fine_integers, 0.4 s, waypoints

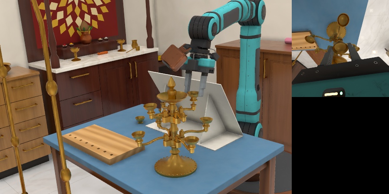R 496 351 274, 23 12 -97, -56 83 -3, 46. Base. Camera 1002 1486 642, -27 -92 -29, -95 30 -7
49627,35079,27405,-8560,27552,623,4597,0,0,0

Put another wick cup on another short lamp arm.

49716,35014,26435,-8554,27588,735,3602,-7,3,-3
